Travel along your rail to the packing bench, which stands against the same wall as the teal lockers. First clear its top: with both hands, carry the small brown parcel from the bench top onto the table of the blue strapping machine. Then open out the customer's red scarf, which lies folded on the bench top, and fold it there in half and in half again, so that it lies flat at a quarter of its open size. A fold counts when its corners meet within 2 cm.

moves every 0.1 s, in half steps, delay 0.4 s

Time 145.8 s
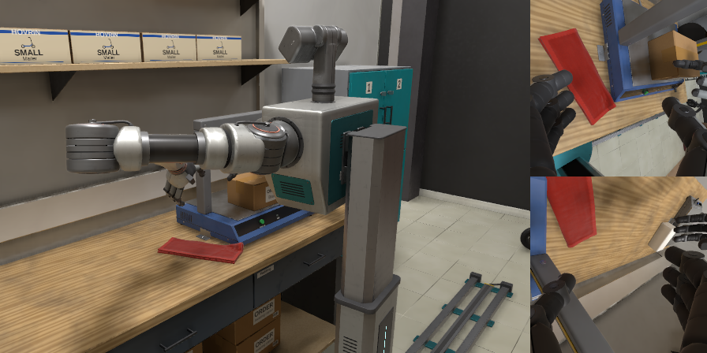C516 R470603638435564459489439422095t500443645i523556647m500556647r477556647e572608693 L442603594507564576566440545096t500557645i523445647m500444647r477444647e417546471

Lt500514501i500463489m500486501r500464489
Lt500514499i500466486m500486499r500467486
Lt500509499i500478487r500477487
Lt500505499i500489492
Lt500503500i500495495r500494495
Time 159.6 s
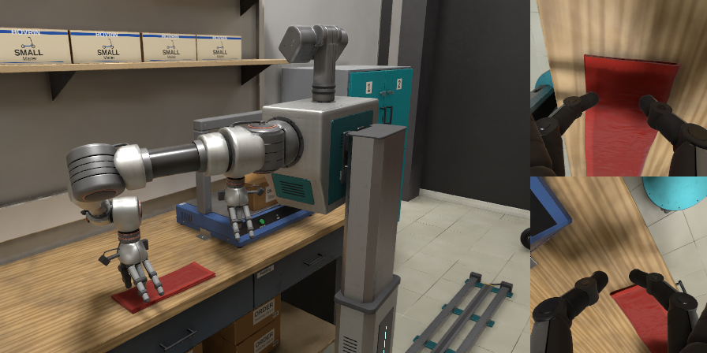C516 R477640595496599512538512409022t500479645i523603629m500519647r477602630e504581667 L409662536500600499426501568040t500530645i523398630m500473647r477398629e418558468

R457546454493476499500 L505500481t500498500i500498498m500501500r500501500
R464538462493480499500 L505500484t500497500m500503500r500499499
R474528472496484499500 L505500491500502500500t500502501i500497498m500493502r500498498
R484518482497490500500 L502500494
R493510492 Li500496497m500496501r500497498
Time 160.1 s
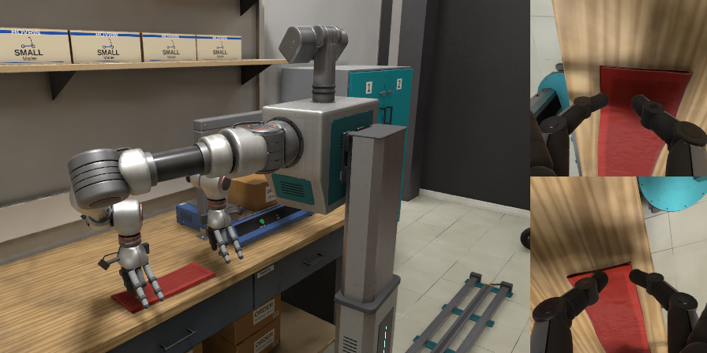C516 R462656579498600503563504422022t500479645i523603629m500519647r477602630e498589651 L411662530499600501428499569014t500519644i523401633m500487644r477401632e423559460

R498502499 Lr500497498
Lr500496496
Lr500497497
R500502500 L500502500r500496496
R500508500 L501508498r500497498
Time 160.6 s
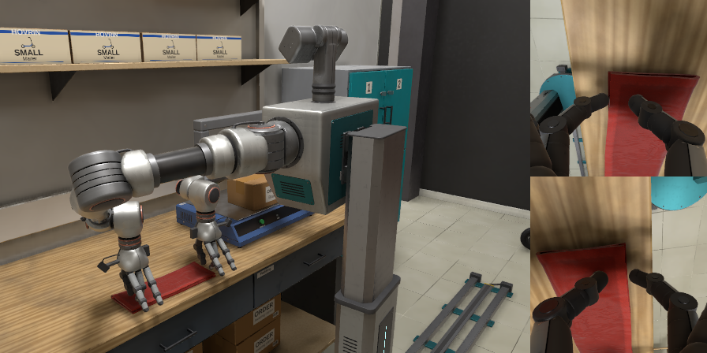C516 R457661573499600500571501429022t500479645i523603629m500519647r477602630e497591645 L411662528499600501429499570021t500520644i523399631m500482646r477403634e424559458

R500516500 L501516498502500501500
R500524500 L501524498r500496497
R500528500 L500528500
R502526501 L501526498
R502520501 L501520498
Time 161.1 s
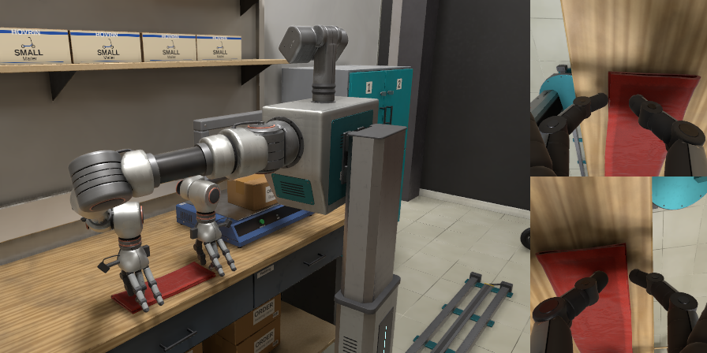C516 R457663573499600500570501429022t500479645i523603629m500519647r477602630e497592645 L412663528499600501429499570022t500520644i523399630m500481646r477400632e424560458

R500510500502500501500
R500502500 L500502500
hold
hold
Rt500503500m500497500 Lt500498500m500502500
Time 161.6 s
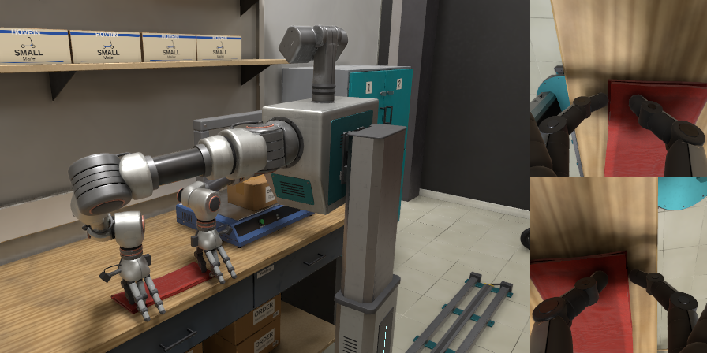C516 R457669573499600500570501429022t500479645i523603629m500519647r477602630e498595644 L412669527499600502429498570022t500520644i523399630m500481646r477399630e423562460

Rt500505500m500494500 Lt500496500m500504500
Lm500504500
Rt500505500m500494500 Lt500496500m500504500
Rt500505500m500494500 Lt500496500m500504500
Rt500505500m500494500 Lt500496500m500504500
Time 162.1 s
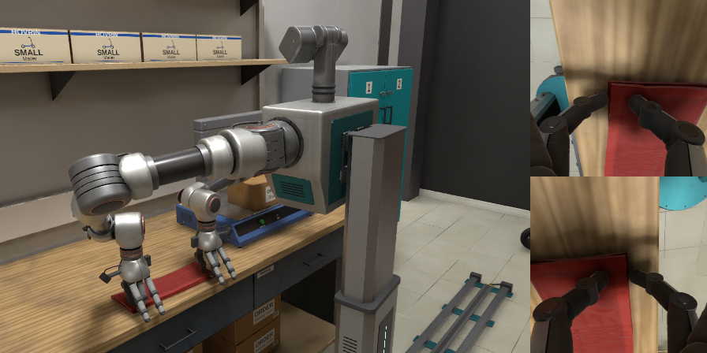C516 R457669573498600501570502429019t500480645i523603629m500518647r477602630e498595644 L412670528499600502429498570020t500520644i523399630m500482646r477399630e422562460

Rt500505500m500494500 Lt500496500m500505500
Rt500505500m500494500 Lt500496500m500505500
Rt500505500m500494499 Lt500496500m500505500
Rt500505500m500493499 Lt500496500m500505500
Rt500506500 Lt500496500m500505500
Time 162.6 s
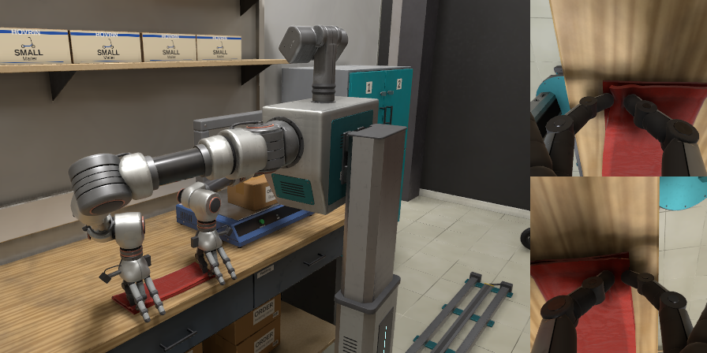C516 R457669573498600501570502429003t500488645i523603629m500508647r477602630e498595644 L412669528499600502429498570008t500514645i523399630m500488646r477399630e422562460

Rt500503499m500495498 Lt500495500m500506499
Rt500512495i500497502m500482491r500499500 Lt500494500m500507499
Rt500520490i500494505m500470483r500496503 Lt500495498i500499499m500509496r500499499
Rt500525486i500494505m500463476r500494505 Lt500486493i500501501m500523488r500501501
Ri500494505m500467477r500494504 Lt500477488i500504504m500534479r500504504
Ri500494505r500496503 Lt500475486i500507506m500536476r500507506
Ri500493505r500497502 Li500507506m500536477r500507506
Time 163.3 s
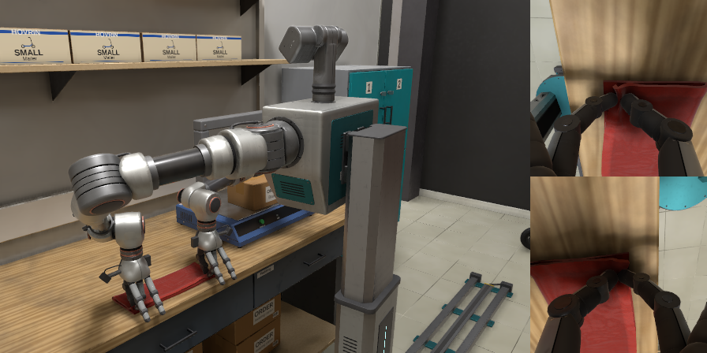C516 R457669573498600501570502429000t500490646i523602630m500506648r477601631e498595644 L412669528498600502429498570002t500511646i523399630m500491648r477399630e422562460

Ri500493504 L500502500499502502500i500506505r500506505
Ri500493504 Lt500476487i500505504r500506504
Ri500493504r500501499 L500500500500500500500
Ri500493504 Li500503502r500503502
Ri500493504 Lr500504502
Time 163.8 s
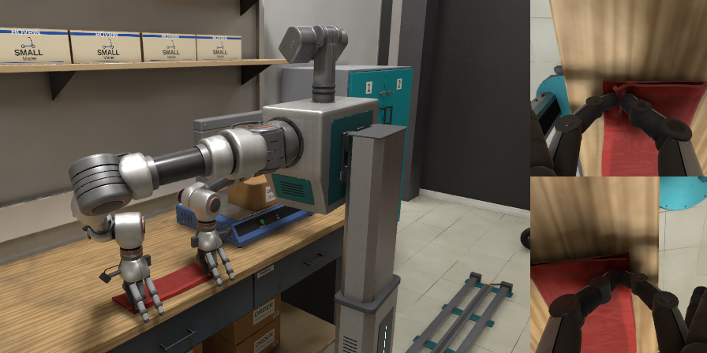C516 R457669573498600501570502429000t500493645i523591638m500504647r477588640e498595644 L412669528498600502429498570000t500511646i523406636m500493648r477406636e422562461

Ri500494503 Lr500504502
Lr500503502
Lr500504502
hold
Lr500502501
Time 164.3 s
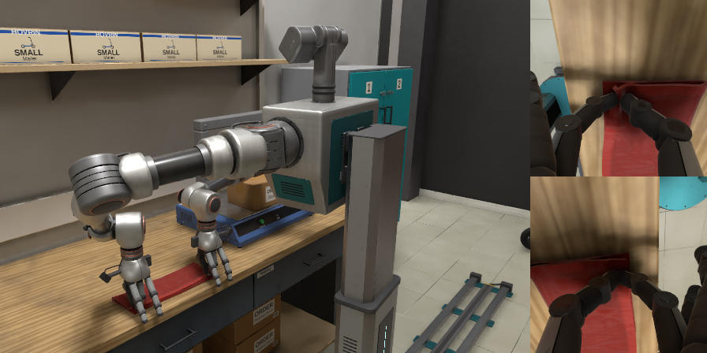C516 R457669573498600501570502429000t500493645i523581644m500504647r477584643e498595644 L412669528498600501429498571000t500511646i523413641m500493648r477413641e422562461

Lr500502501
Lr500502501
R498498503 L496498502
R492492507 L492494507502498501500
R487486513502500501500 L489488511r500502500
R485482516 L485482516502500501500
R484482518502500501500t500522487 L481478518r500502501
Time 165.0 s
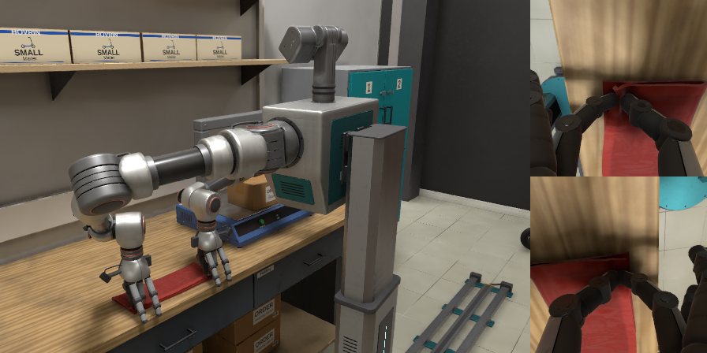C516 R457669573498600501570502429000t500493645i523578645m500504647r477584643e498595644 L412669528498600501429498571000t500511646i523413641m500493648r477419644e422562461

R481482518 L481480518502500501500
R485484513502500501500 L486486515
R491490508t500505498i500505497m500493496r500508495 L493490509502500501500
R498496503i500511494r500511493
Rt500506497i500507496m500490495r500508494
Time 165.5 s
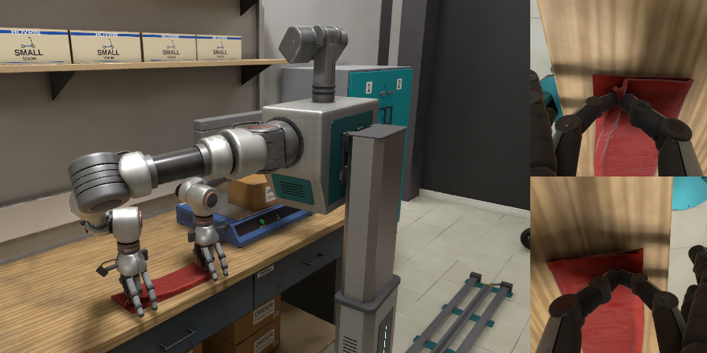C516 R453665578497600502570503429000t500493645i523578645m500504647r477584643e497591647 L408665531497600503429496570000t500511646i523413641m500493648r477421645e422561462

Rt500507496i500494503m500488493r500499501 L500500500
R500500500t500504498i500493504m500493496r500495503
Rt500502499i500497502m500496498r500501499
R501500498t500502499i500504498m500495498r500504497
R505502494t500498499i500509495m500500499r500508495
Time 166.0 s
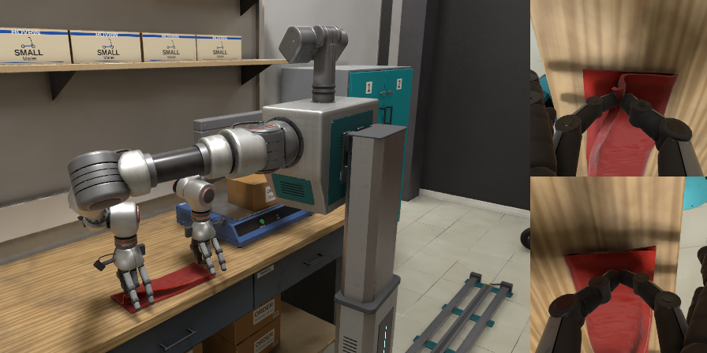C516 R451663579497600503570504429000t500493645i523586641m500506647r477591639e497590647 L406663533496600504429495570000t500511646i523413641m500493648r477422645e421560462

R511504489t500490500i500514492m500508500r500510492
R518506481500498500500t500486500i500513491m500514500r500509493
R521508476498498499500i500512491r500508493
R519506479i500505496
R514504485i500505496
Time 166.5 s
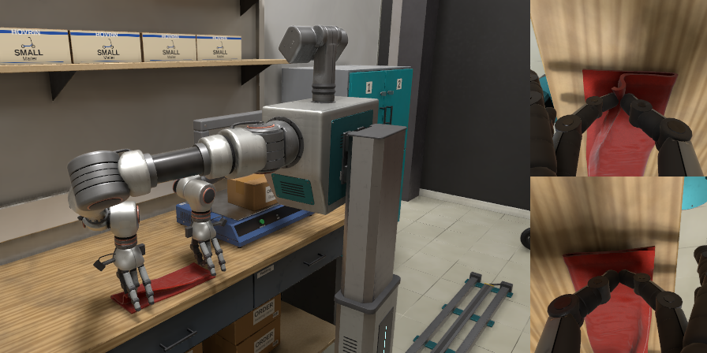C516 R452663578497600503570504429000t500491645i523586641m500507647r477593637e497591647 L406663533496600504429495570000t500511646i523413641m500493648r477422645e421560462

R506502492t500499500m500501500
Ri500504496
Rm500499500
Rt500501500i500503497
R500502500
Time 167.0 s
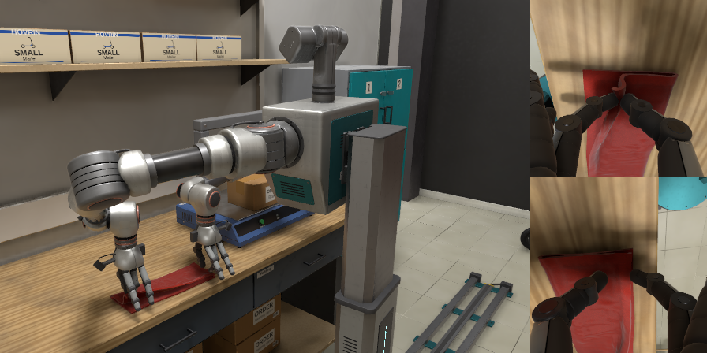C516 R457664573497600502571503430024t500478645i523599632m500520647r477602629e497592644 L406663533496600504429495570000t500511646i523413641m500493648r477422645e421560462

R500506500
R500510500
R500516500i500504496
R502520501
R500518500
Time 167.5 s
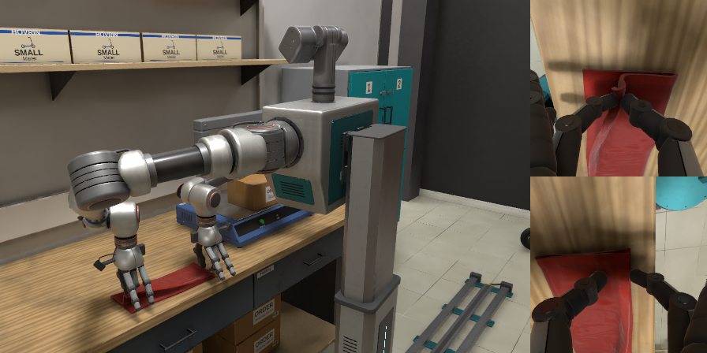C516 R457665573498600502571503430023t500479645i523600632m500519647r477602629e497593644 L406663533496600504429495570000t500511646i523413641m500493648r477422645e421560462

R500512500
R500506500
hold
hold
Rt500503500i500503497m500496500
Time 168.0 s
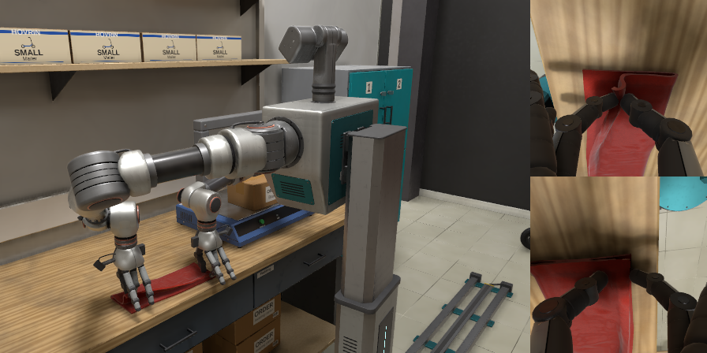C516 R457669573498600502571503430022t500479645i523600632m500519647r477602629e497595644 L406663533496600504429495570000t500511646i523413641m500493648r477422645e421560462

Rt500505500m500494500
Rt500505500m500494499
Rt500505500m500494499
Rt500505500m500494500
Rt500505500m500495500
Rt500505500m500495500
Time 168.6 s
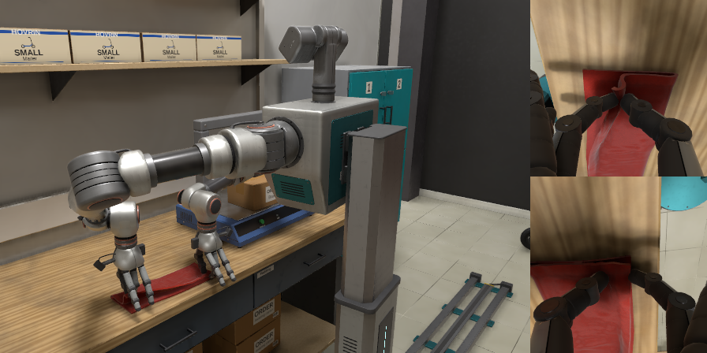C516 R457670573498600502571503430016t500482645i523599632m500515647r477602629e498595644 L406663533496600504429495570000t500511646i523413641m500493648r477422645e421560462

Rt500505500m500494500
Rt500505500m500494500
Rt500506499m500493499
Rt500503499m500495498
Rt500512495i500502498m500483492r500498502
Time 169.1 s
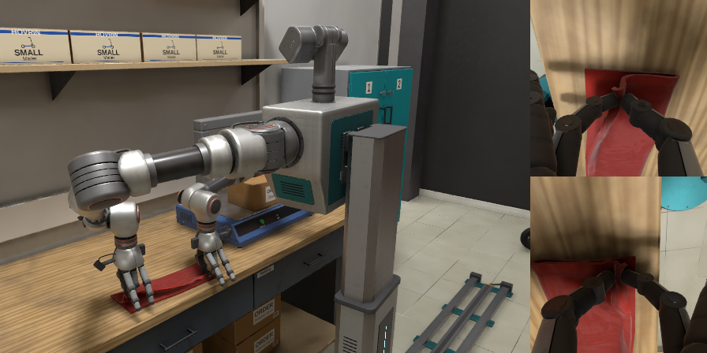C516 R457670573498600502571503430003t500488645i523599632m500509647r477602629e498595644 L406663533496600504429495570000t500511646i523413641m500493648r477422645e421560462

Rt500520490i500499501m500471483r500495504
Rt500525486i500496503m500464476r500494505
Ri500494504r500494505
Ri500494505m500465477r500494505
Rt500524487i500493504r500493505
Ri500493504r500493504
Ri500493504r500493504
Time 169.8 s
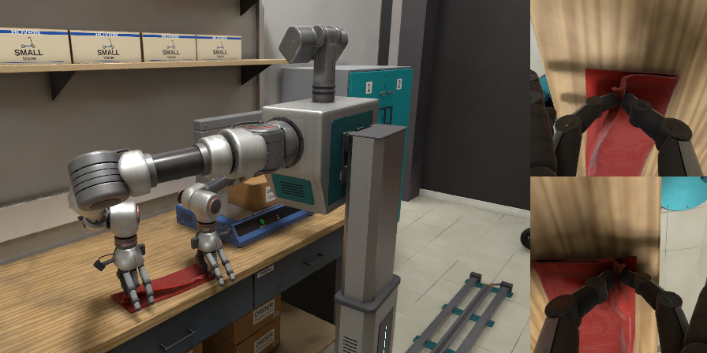C516 R457670573498600502571503430000t500489646i523596635m500507647r477598633e498595644 L406663533496600504429495570000t500511646i523413641m500493648r477422645e421560462

Ri500493504r500493504
Ri500493504r500493504
Rr500493504
Rr500493503
Ri500498501
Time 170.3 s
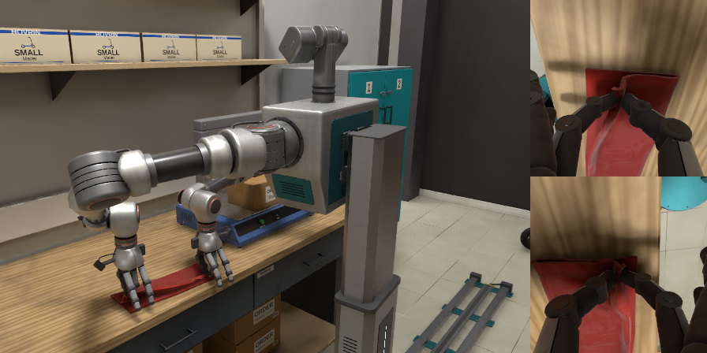C516 R457670573498600502571503430000t500489646i523585641m500507647r477588640e498595644 L406663533496600504429495570000t500511646i523413641m500493648r477422645e421560462

hold
hold
R498498503
R494492508
R489486514502500501500 L497500500
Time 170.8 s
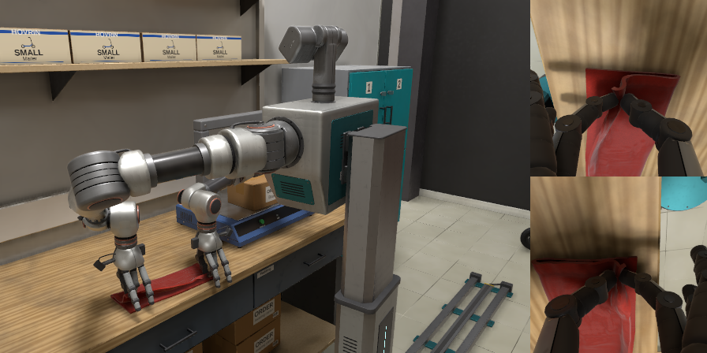C516 R457670573498600502571503430000t500489646i523579645m500507647r477577645e498595644 L406663533496600504429495570000t500511646i523413641m500493648r477422645e421560462

R487482520
R484482523502500501500
R484482523502500501500 L499500502500502500500
R488484516502500501500
R493490509502500501500
